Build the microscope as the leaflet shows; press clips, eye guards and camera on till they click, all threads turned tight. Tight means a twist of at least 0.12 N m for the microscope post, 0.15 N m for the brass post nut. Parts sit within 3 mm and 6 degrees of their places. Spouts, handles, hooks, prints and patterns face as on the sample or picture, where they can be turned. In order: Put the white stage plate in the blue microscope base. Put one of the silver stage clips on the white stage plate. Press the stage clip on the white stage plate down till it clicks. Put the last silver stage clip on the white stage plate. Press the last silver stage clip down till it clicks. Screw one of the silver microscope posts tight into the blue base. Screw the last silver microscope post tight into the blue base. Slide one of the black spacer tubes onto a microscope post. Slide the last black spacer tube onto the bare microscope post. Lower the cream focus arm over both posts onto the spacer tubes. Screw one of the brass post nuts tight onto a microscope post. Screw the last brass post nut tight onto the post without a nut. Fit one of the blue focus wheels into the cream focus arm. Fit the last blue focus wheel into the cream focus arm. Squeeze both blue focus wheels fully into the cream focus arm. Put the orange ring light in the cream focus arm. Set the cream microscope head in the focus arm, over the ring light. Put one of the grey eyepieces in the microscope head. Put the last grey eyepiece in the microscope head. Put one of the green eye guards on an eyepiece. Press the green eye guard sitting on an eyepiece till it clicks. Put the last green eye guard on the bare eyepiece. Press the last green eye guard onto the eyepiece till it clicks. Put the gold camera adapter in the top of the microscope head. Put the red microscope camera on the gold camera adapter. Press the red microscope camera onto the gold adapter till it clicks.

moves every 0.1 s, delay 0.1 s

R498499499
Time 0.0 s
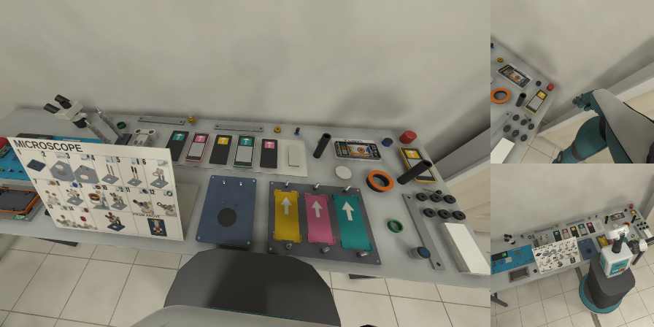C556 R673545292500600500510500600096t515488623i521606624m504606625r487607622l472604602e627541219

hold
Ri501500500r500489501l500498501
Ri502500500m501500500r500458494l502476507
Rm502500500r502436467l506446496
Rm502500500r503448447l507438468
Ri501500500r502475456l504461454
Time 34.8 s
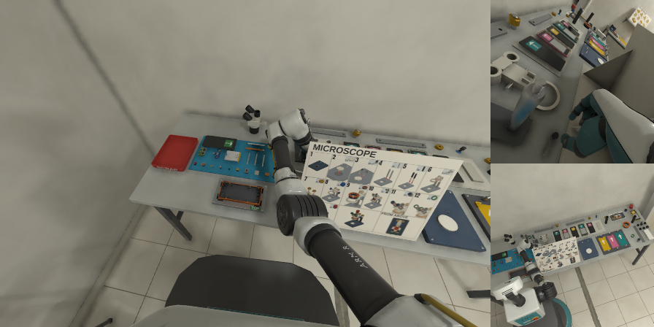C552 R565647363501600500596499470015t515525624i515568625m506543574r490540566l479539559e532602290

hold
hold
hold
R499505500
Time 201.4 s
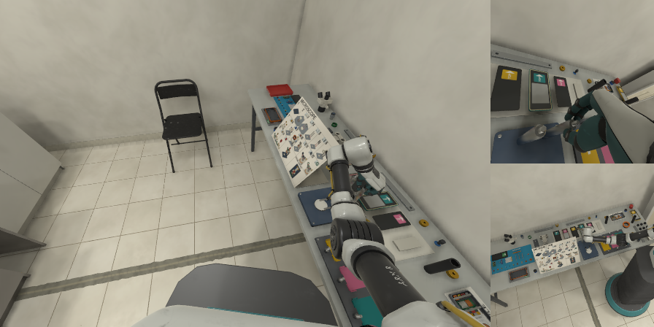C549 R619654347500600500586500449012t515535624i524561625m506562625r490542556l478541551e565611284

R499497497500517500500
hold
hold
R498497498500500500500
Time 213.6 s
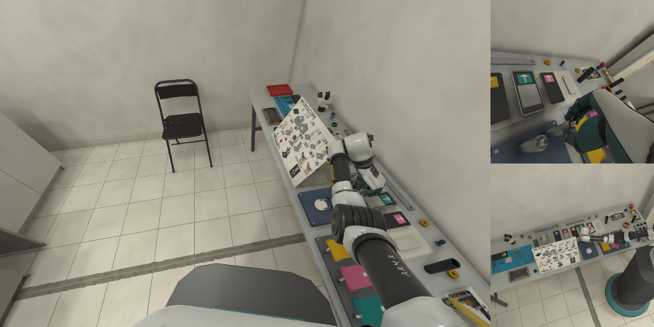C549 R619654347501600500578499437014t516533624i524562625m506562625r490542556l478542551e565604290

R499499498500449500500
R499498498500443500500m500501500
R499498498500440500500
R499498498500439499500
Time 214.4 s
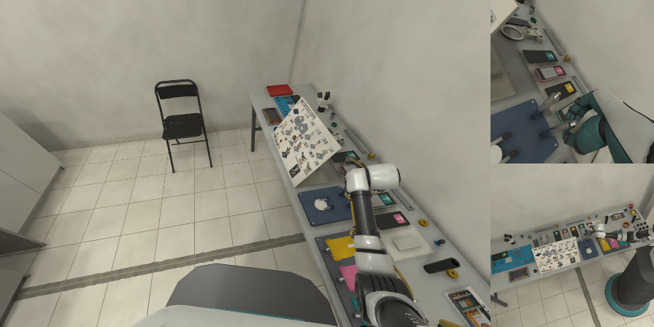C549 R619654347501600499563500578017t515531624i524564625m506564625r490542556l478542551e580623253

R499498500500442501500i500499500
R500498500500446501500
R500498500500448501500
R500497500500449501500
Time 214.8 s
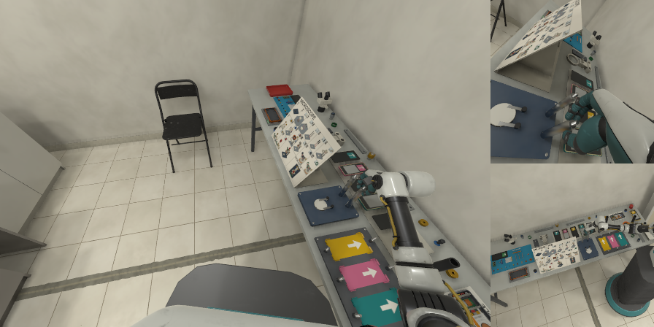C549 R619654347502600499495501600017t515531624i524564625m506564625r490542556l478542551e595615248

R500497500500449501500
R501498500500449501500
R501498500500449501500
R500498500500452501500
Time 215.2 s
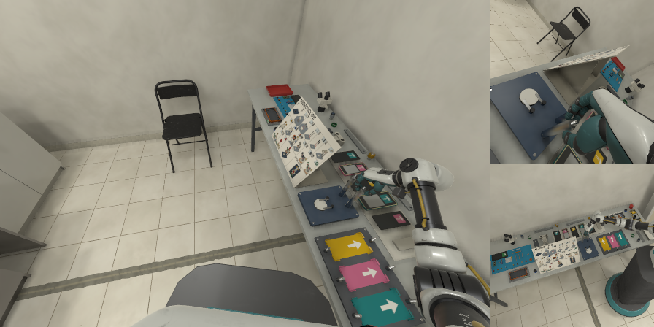C549 R620654347501600500434501575018t515531624i524564626m506564625r490542556l478542551e599606261

R499497500500459501500
R499497500500466500500i500499499
R498497499500474499500
R497497498500486499500i500498499
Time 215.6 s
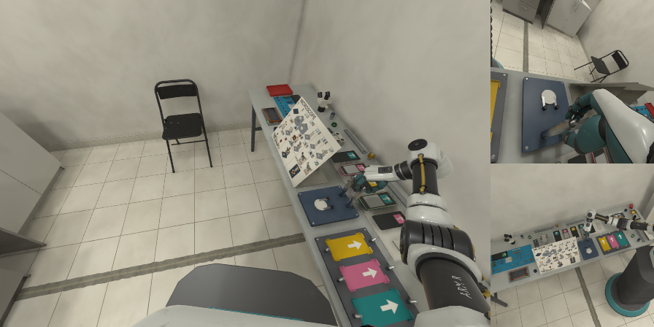C549 R620654347500600500407500537017t515531624i524564625m506564625r490542556l478542551e595595280

hold
Ri500499500
R499498498500500500500
hold
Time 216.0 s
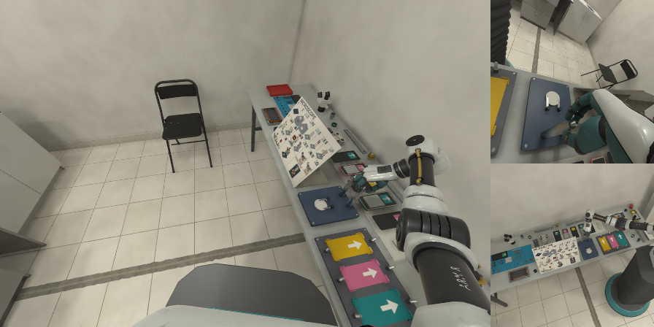C549 R619654347501600500406501533017t515531624i524563625m506564625r490542556l478542551e594594281

hold
R498498499500504500500t500503501i499502501m501495500r500498510l501497509
R498498498500510500500
R499498497500521500500t500504500m500495500
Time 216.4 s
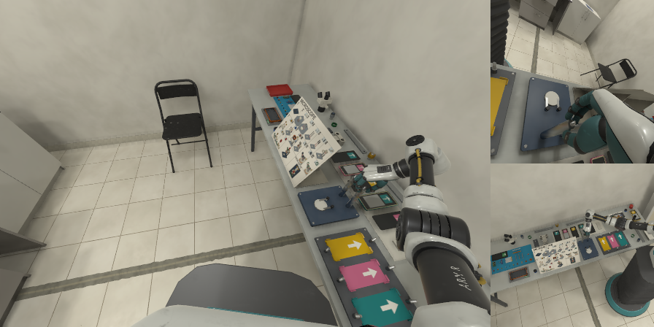C549 R619654347501600500407501537016t515532625i523565626m506561626r490540563l479539558e595595279

R499498497500530500500i500498499m500499499l500500502
R499498497500536500500t501509497i500494499m500496498r500500499l500501499
R498499498500540500500t503514495i499492498m500492496r500500497l501500497
R497498498501546500500t503515495i499492498m499490496l501500497
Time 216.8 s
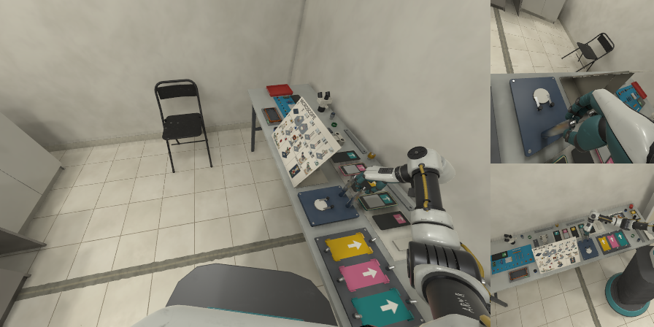C549 R620654347501600499427501568013t514534624i524563625m507562626r490540565l479539559e598603267

R497498498501550500500t503515495i499492498m499490496r500500497l501500497
R496498499501551500500r500500497
R497498499501551500500l500500498
R497498499501552500500t504515495r500500497l500500498
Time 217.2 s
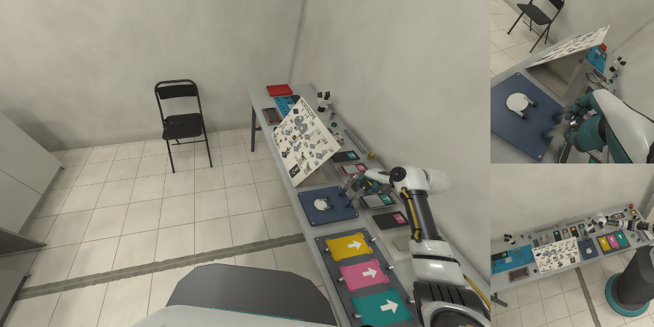C549 R619654347500600499490501600012t514535624i524562625m506561625r490540561l479539555e596614248

R497498499501554500500
R497498500500557500500r500501497l500501498
R497498500500560499500
R497498501499562499500
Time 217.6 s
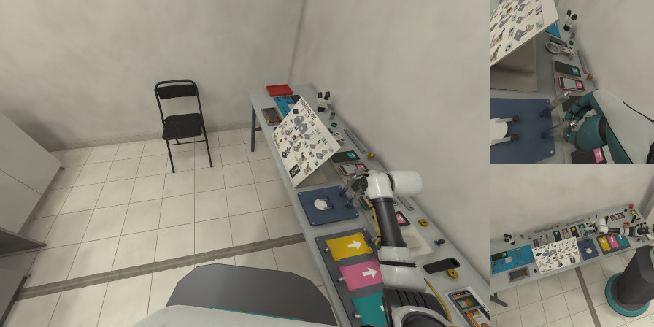C549 R619654347499600500559500580012t515535624i524562626m506561625r490541558l479540553e581623252

R498498501499562499500r499501498l500501498
R498498501500561499500
R498499501500561499500
R499498501499562499500r500502499l500501499
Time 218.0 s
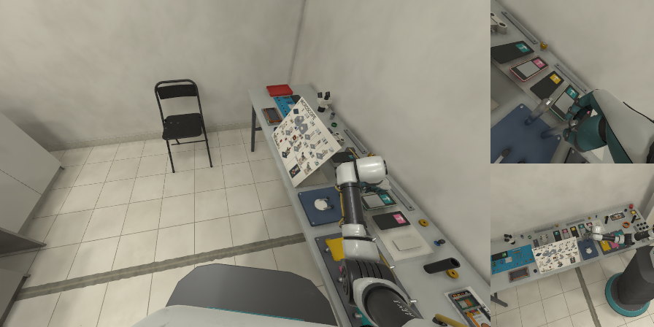C549 R619654347500600501599500513012t515535624i524562626m506560625r490542556l478541551e568621268

R499498501499561500500
R499498501499557500500
R499498501499550499500
R499498500499535499500
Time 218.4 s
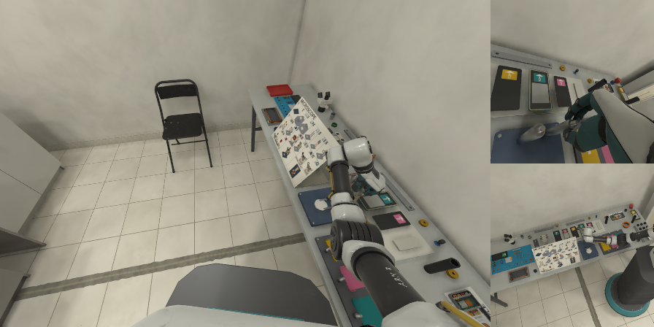C549 R619654347500600500582500443011t515535624i524562626m506560625r490543556l478542551e566607288

hold
R499498499500505500500
hold
hold
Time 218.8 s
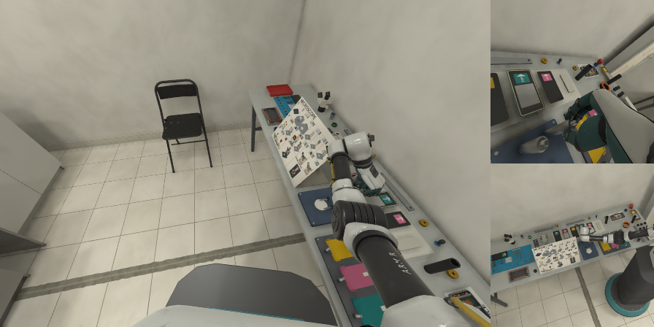C549 R619654347501600500572500431011t515535624i524562626m506560625r490543556l478542551e566602292

R500498499500495500500t502510497i499495498m500495498
R499498499500489500500t500502500i500499500m500499500
R499498499500474500500t500498500i500502500m500502500
R499498499500460500500t500497500i500504500m500504500
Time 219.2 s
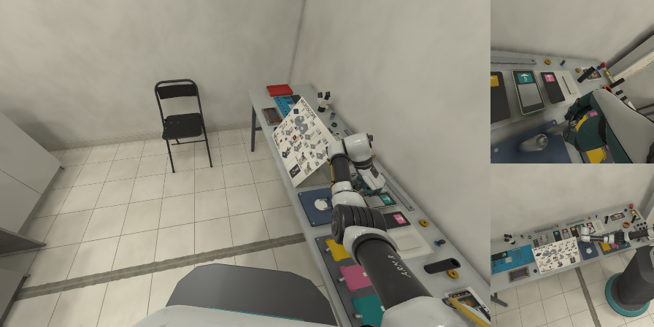C549 R619654347500600500581500442014t515533625i524563626m506561626r490543556l478542551e565607288

R499499498500449500500
R499498498500444500500t500498500
R499498498500441500500t500498500i500499500
R499498498500439500500r500499502l500499501
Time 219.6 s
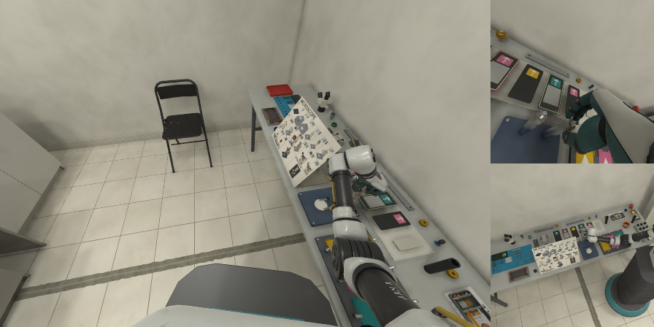C549 R619654347500600500600500509019t515531624i524566625m506564625r490543556l478542551e567620270

R499498498500438500500r500498506l501498505
R499498498500439500500t500499500r500498504l500498504
R499498499501440500500r500498507l501498506
R500498499501440500500
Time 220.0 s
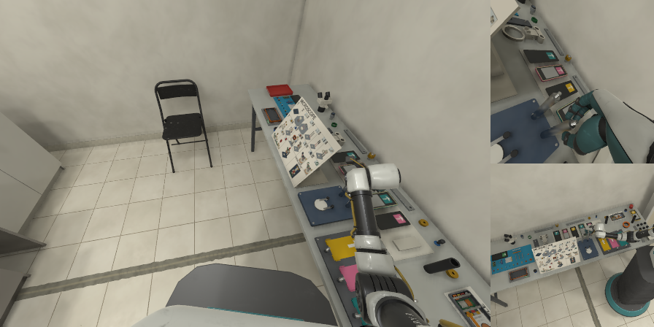C549 R619654347501600499570500571020t515530624i524565625m506564625r490541560l478540555e576624256

R500498499500442501500r500500504l501500504
R500497500500446501500r500500502
R500498500500449501500
R500498500500449501500
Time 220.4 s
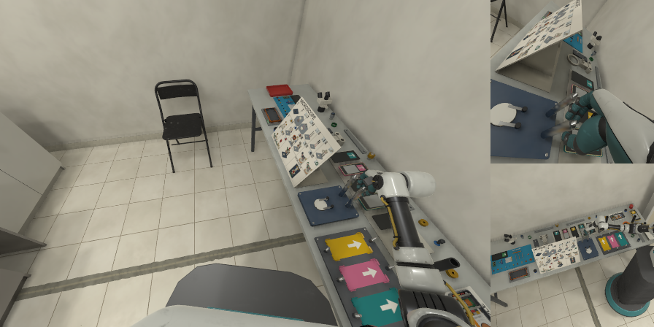C549 R619654347501600499503501600020t515529624i524565625m506565625r490540565l479539559e592617248

R500498500500449501500
R501498500500450501500
R501498500500451501500
R500497500500453501500
